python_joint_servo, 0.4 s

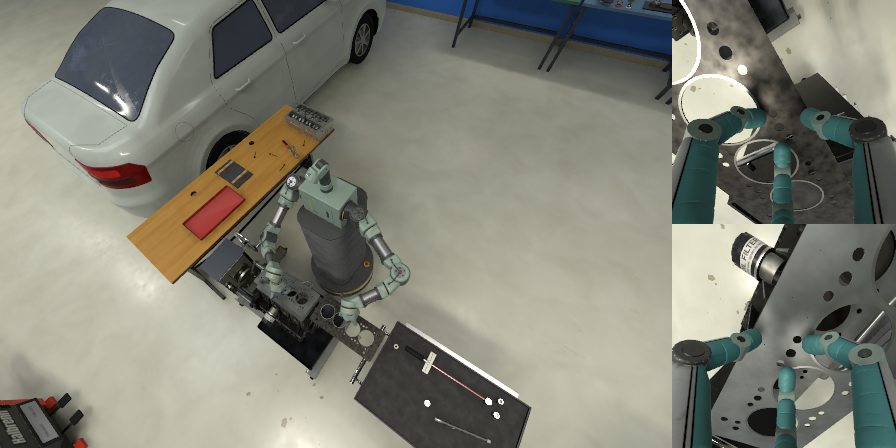R joints 59 4 -54 81 91 -135 -73, 568 -1 917, 19 0 -98, -98 1 -19, 41, tips 0 -33 145, 22 16 144, -21 16 144. L joints 86 69 -92 101 118 -101 64, 455 425 953, 0 0 -100, -100 0 0, 38, tips 0 27 146, 23 -15 146, -22 -15 146. Torso joints 413. Base. Camera 684 645 2515, -36 -34 -87, -57 82 -9
right.servo_j([1.025, 0.074, -0.951, 1.422, 1.596, -2.358, -1.281])
right.gripper.move(0.041)
right.move_thumb(0.000, -0.033, 0.145)
right.move_index(0.022, 0.016, 0.144)
right.move_middle(-0.021, 0.016, 0.144)
left.servo_j([1.494, 1.196, -1.611, 1.765, 2.063, -1.763, 1.123])
left.gripper.move(0.038)
left.move_thumb(0.000, 0.027, 0.146)
left.move_index(0.023, -0.015, 0.146)
left.move_middle(-0.022, -0.015, 0.146)
torso.move(0.413)
base.move(0.000, 0.000, 0.000)

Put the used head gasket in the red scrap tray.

right.servo_j([0.944, 0.050, -0.943, 1.300, 1.357, -2.139, -1.506])
right.gripper.move(0.026)
right.move_thumb(0.000, -0.020, 0.141)
right.move_index(0.012, 0.007, 0.139)
right.move_middle(-0.011, 0.007, 0.139)
left.servo_j([1.493, 1.197, -1.611, 1.768, 2.058, -1.760, 1.125])
left.gripper.move(0.023)
left.move_thumb(0.000, 0.014, 0.141)
left.move_index(0.007, -0.005, 0.139)
left.move_middle(-0.007, -0.004, 0.138)
